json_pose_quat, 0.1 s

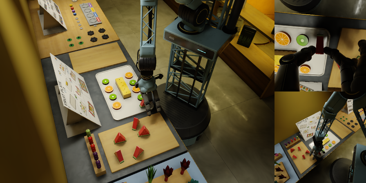R 533 17 86, 0 0 -100, 47 88 0, 18, tips 0 -24 175, 30 108 169, 0 18 178, -30 108 169. Base. Camera 1249 510 1129, -52 -41 -75, -61 79 0
{"arm": {"position": [0.533, 0.017, 0.086], "rotation": [0.001, -0.241, -0.971, 0.000], "gripper": 0.018, "thumb": [0.000, -0.024, 0.175], "index": [0.030, 0.108, 0.169], "middle": [0.000, 0.018, 0.178], "ring": [-0.030, 0.108, 0.169]}, "base": [0.000, 0.000, 0.000]}

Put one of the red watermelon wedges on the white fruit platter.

{"arm": {"position": [0.531, 0.014, 0.075], "rotation": [0.000, -0.251, -0.968, 0.000], "gripper": 0.003, "thumb": [0.000, -0.020, 0.174], "middle": [0.000, 0.013, 0.176]}}
